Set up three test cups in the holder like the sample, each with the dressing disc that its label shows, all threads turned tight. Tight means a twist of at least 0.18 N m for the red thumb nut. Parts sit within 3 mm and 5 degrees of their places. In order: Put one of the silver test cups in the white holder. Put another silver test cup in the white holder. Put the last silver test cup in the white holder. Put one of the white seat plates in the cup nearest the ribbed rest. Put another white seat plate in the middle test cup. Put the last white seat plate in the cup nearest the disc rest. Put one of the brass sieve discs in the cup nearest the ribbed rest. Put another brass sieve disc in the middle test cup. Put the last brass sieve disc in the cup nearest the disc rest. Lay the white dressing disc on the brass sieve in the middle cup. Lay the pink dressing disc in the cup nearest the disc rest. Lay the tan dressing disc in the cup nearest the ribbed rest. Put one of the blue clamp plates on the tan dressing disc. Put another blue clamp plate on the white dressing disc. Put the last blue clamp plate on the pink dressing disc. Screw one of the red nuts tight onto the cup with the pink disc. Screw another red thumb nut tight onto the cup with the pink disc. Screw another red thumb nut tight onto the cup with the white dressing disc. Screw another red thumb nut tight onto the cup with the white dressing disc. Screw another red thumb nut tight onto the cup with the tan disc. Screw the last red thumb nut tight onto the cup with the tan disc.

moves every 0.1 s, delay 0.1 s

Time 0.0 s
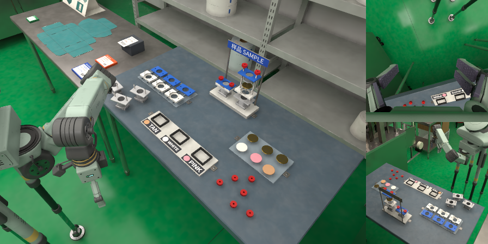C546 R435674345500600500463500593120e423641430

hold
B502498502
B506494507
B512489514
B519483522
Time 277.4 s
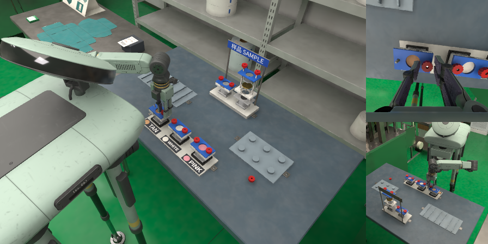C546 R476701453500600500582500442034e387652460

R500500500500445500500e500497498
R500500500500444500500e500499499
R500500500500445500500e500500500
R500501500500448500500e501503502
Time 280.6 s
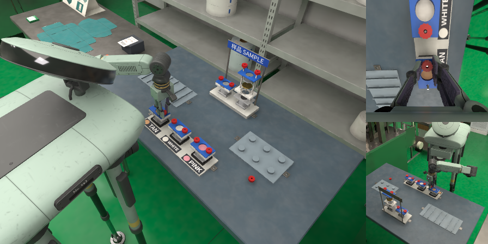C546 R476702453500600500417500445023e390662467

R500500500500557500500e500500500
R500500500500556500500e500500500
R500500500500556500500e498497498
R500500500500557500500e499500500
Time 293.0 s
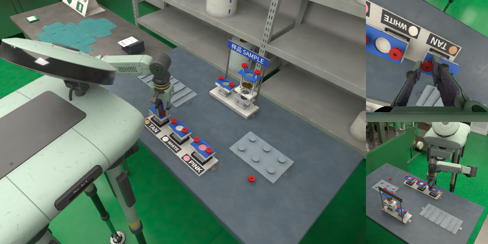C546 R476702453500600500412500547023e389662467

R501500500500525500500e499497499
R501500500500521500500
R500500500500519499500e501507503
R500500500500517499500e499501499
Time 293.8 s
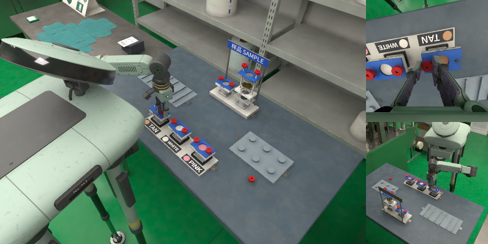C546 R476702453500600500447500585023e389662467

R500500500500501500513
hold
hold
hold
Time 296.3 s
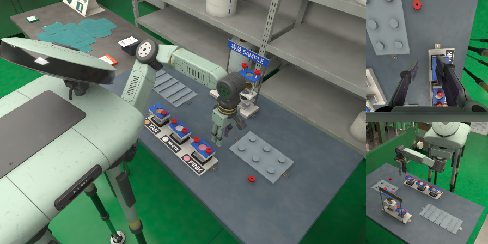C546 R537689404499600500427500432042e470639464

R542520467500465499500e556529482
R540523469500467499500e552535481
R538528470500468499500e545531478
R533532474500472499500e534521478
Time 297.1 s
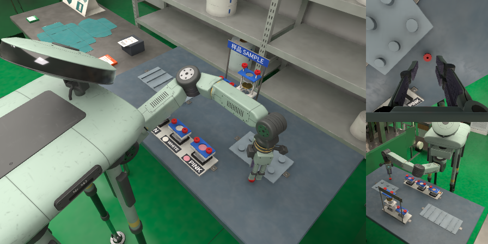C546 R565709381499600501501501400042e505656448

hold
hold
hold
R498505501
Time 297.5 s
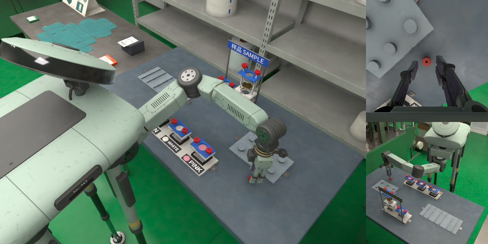C546 R566712381500600501503501400042e506658448

R497511501
R498516501
R499517500
R499515500
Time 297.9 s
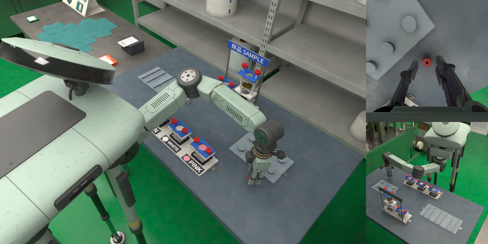C546 R565716381500600500503500400042e506659449

R500510500
R500505501
R500502500
hold
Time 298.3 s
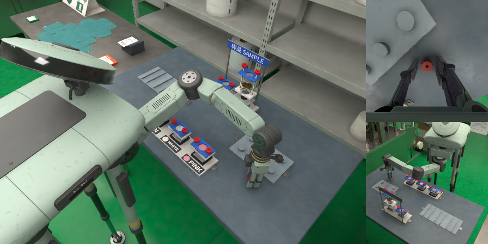C546 R565721381500600500503500400042e506661450

R500500500499500500474
hold
R500500500500500500500
hold
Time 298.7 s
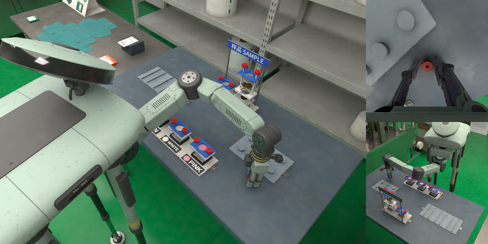C546 R565721381500600500503500400035e506662450

hold
hold
hold
hold
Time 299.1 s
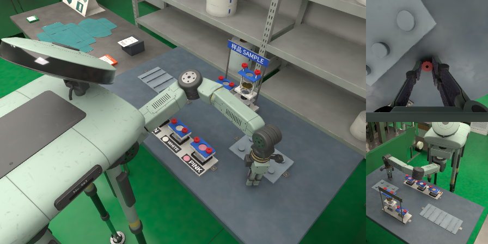C546 R565721381500600500503500400024e506662450

hold
hold
R499493501
R498485503500498500500
R491477511500490500500
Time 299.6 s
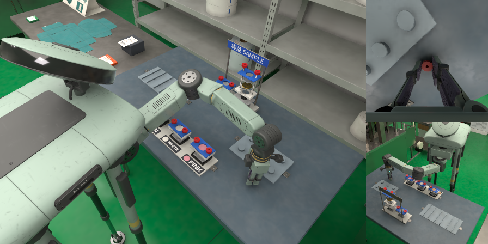C546 R564720381500600500503500400024e506661450

R482473521500482500500e479486516
R473474530500475500500e473495526
R468478536500471501500e467497530
R466482538500468501500e459490529
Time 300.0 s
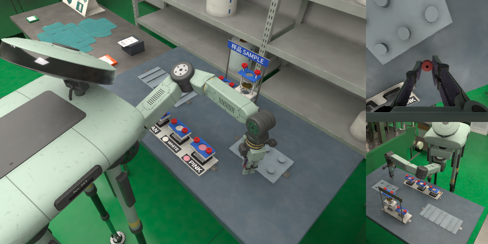C546 R557709389501600500526500403024e497657457

R464484538500467501500e455488526
R463486537500466501500e458500527
R462488539500465501500e455502526
R461489539500465501500e449496521
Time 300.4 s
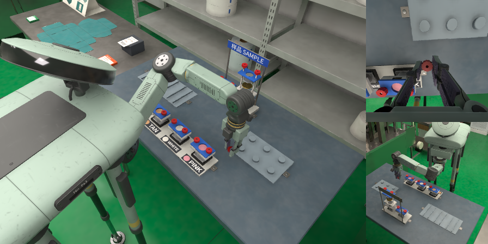C546 R542702405501600500568499427024e479654469

R460490538500465501500
R459491537500465501500
R459492537500465501500
R459493535500466501500
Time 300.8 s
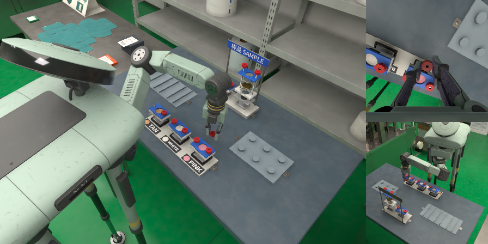C546 R525698421501600500595499470024e455651477

R458494535500465501500e439497500
R458494534500465501500
R458495534499465501500
R456496534500465501500
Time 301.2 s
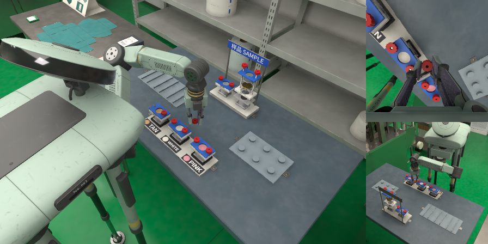C546 R508695436501600500598499520024e428650477

R456497533500465501500e441502482
R456498532500465501500e444503478
R455499532500466501500e446504474
R455500531500466501500e449504471
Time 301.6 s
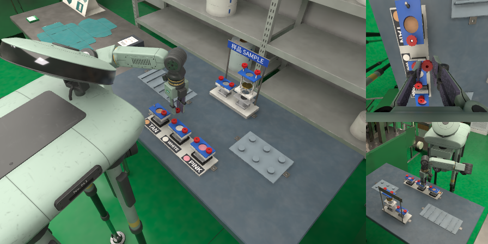C546 R489694450500600500575500566024e402650469

R455501530500466501500e453503468
R461504525500471501500e463503471
R467507521501475501500e470504475
R480509513501485500500e482501482
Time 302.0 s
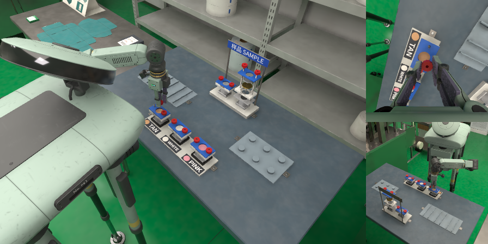C546 R470694462500600499536501593024e382652456

R490509506500493500500e491496487
hold
R499502501500499500500
R500500500
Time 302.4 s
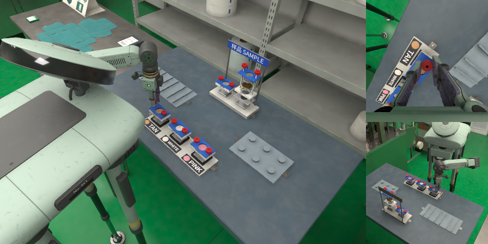C546 R464698466500600500521500598024e377652450

hold
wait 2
R500501500
R500503500
R500505500
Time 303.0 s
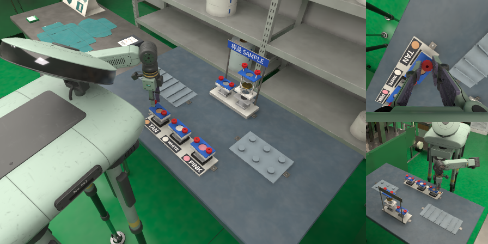C546 R464698466500600500521500598024e377652450

R500505501
R500505501
R500505500
R500505500
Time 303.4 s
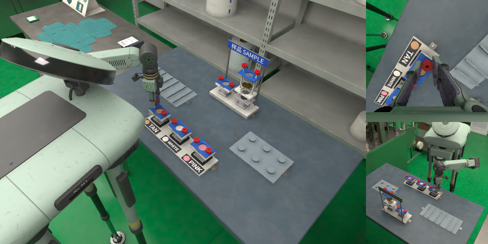C546 R464700466500600500521500598024e376653450

R500504500
hold
hold
R500501500500523500500
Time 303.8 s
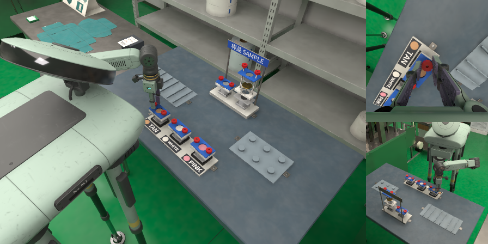C546 R464701466500600500521500598024e376653451

R500501500500545500500
R500501500500555500500e503524516
R500501500500555500500e502514509
R500501500500556500500e501506504
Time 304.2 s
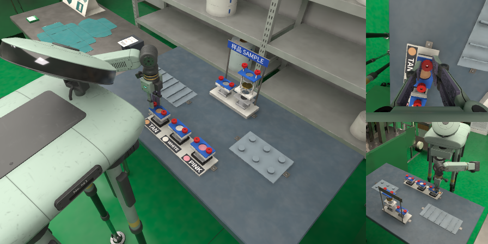C546 R464701466500600500566500575024e377660455

R500501501500556500500e500500500
R500501501500556500500e499498498
R500501501500555500500e500500500
R501501501500555500500e500501501
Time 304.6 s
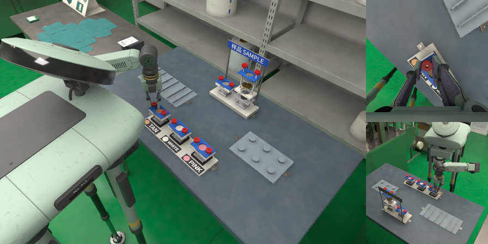C546 R464701466500600500600500502024e377661456

R501501500500555500500e500499500
R501501500500555500500e500498499
R501501500500556500500e500501501
R501501500500556500500e500502501
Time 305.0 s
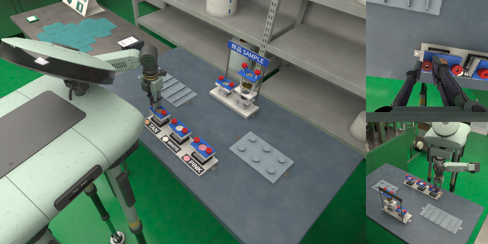C546 R464701466500600500571500429024e377661456

R501501500500556500500e500498499
R501501500500555500500e499497498
R501501500500556500500e500501501
R501501500500556500500e500503502
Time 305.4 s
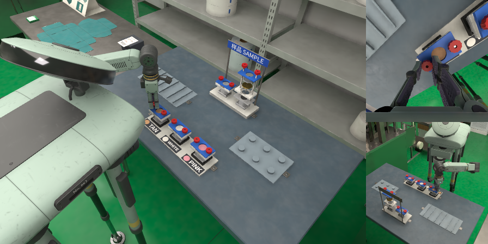C546 R464701466500600500507500400024e377661456

R501501500500555500500e500499500
R501501500500556500500e501503502
R501501500500556500500e501504503
R501501500500555500500e500500500
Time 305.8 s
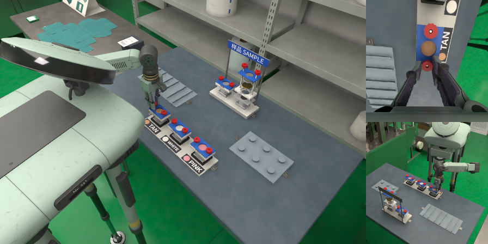C546 R464701466500600500425500434024e377662457

R501501499500556500500e500497499
R501501499500556500500e500500500
R500501500500555500500e500502501
R500501500500556500500e499500499
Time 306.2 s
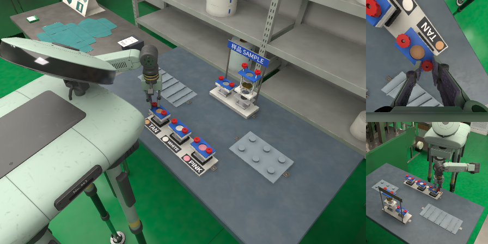C546 R465701466500600500400500508024e377662457

R500501500500556500500e499498498
R500501500500555500500e501505503
R500501500500552500500
R500501500500533500500e503514509
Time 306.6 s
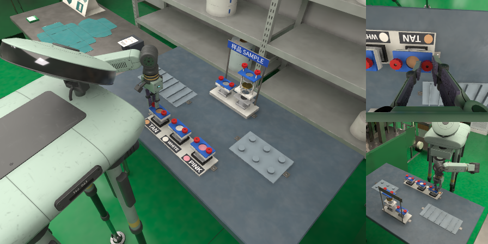C546 R465701466500600500438500579024e377663457

hold
R500501500500502500500
hold
hold
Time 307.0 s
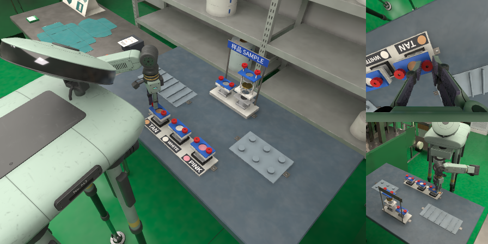C546 R465701466500600500464500593024e378666459

R500501500500477500510
R500501500500454500500
R500501500500444500500e495467478
R500500500500445500500
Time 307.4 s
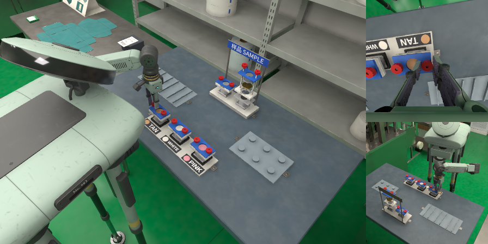C546 R465702466500600500436500577028e377661456

R500499500500445500500e498482487
R500499501500445500500e499498498
R500500501500445500500e499503502
R500500500501445500500e499499499
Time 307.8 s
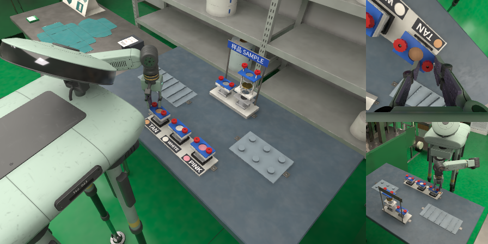C546 R465702466500600500400500505034e377653451

R500500500501444500500e499498498
R500500500500443500500e499501500
R500500500500444499500e499506503
R500500500500444500500e499505503
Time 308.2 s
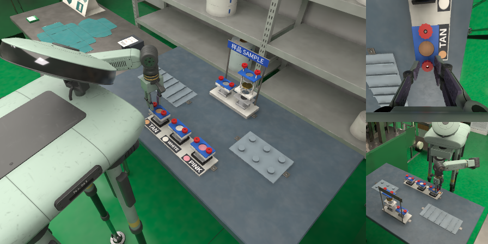C546 R465701466500600500428500431034e377653451

R500500500500445500500e500500500
R500500500500445500500e500497498
R499500500500444500500e499500499
R499500500500445500500e499501500
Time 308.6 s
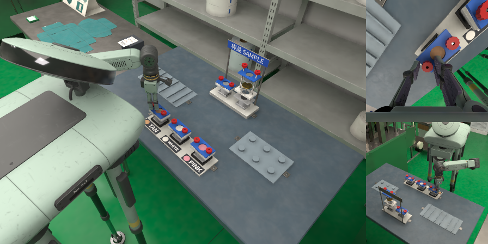C546 R465702466500600500502500400034e376653451

R500500500500443500500e500499499
R500500500500444500500e500497498
R500500500500444500500e500500500
R500500500500445500500e500501501
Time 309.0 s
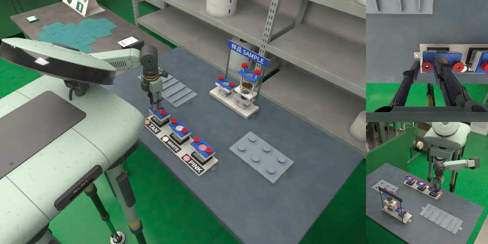C546 R464702466500600500575500434034e376653450

R500501500500445500500e500499499
R500500499500444500500e500501500
R500500499500445500500e500503502
R500500500500444500500e500504503
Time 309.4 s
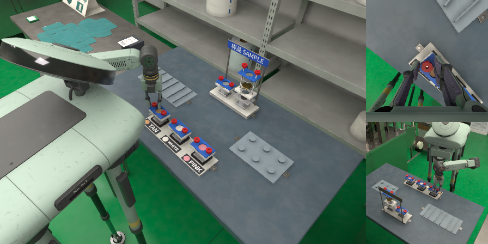C546 R464702466500600500600500508034e376653450

R500500500500443500500e500501501
R500500500500447500500e500495497
R500500500500466500500
hold
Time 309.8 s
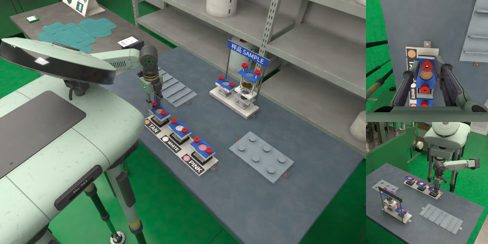C546 R464702466500600500563500577034e376653451

hold
R501500500500500500482
hold
R500500500
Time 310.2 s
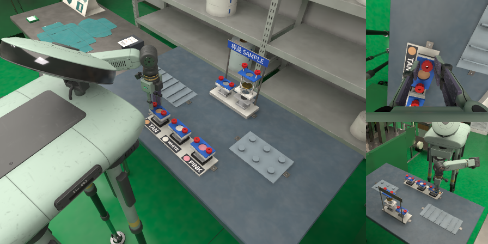C546 R464702466500600500554500584033e376652450

hold
hold
hold
R500500500500504500500
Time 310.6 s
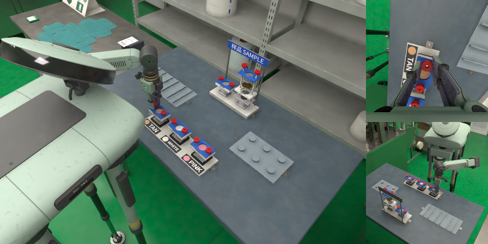C546 R464702466500600500554500584024e376652450

R500500500500523500500
R500500500500545500500e502530520
R500500501500554500500e502526517
R500500501500556500500e502514509
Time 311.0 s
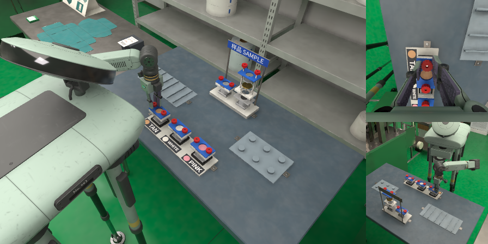C546 R464702466500600500579500562024e376658454

R500500501500556500500e500505503
R500500501500557500500e500500500
R500500501500557500500e499497498
R500500501500558499500e499502500
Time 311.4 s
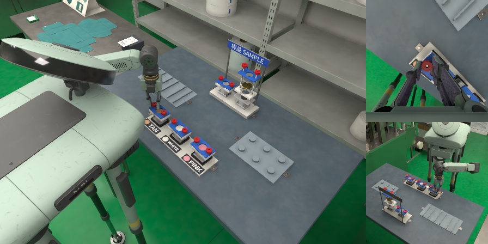C546 R464702466500600500599500484024e377661456

R500500501500557499500e500503501
R501500501501557500500e499500500
R501500500501556500500e500498499
R501500500500557499500e500501500
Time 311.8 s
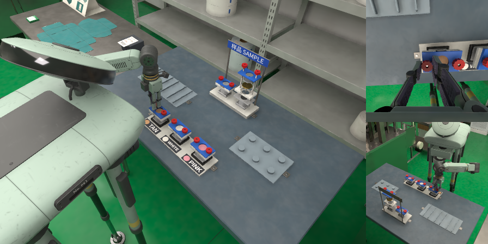C546 R464702466500600500554500416024e377662456

R501500500500556500500e500501501
R501500500500558500500e500499500
R501500500500558500500e498499499
R500501500500556500500e500501500
